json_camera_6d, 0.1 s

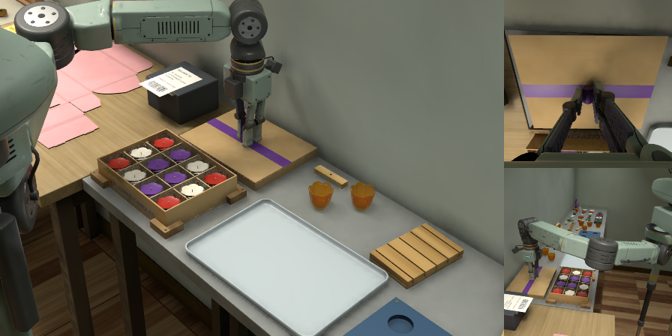R -10 -70 1549, -1 82 57, 69 42 -59, 16. Base. Camera 877, 0 -82 -58
{"arm": {"position": [-0.010, -0.070, 1.549], "rotation": [0.722, -0.392, 0.570, 0.691, 0.417, -0.590], "gripper": 0.016}, "base": [0.000, 0.000, 0.000]}

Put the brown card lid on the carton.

{"arm": {"position": [-0.010, -0.092, 1.534], "rotation": [0.723, -0.392, 0.569, 0.691, 0.416, -0.591], "gripper": 0.010}, "base": [0.000, 0.000, 0.000]}
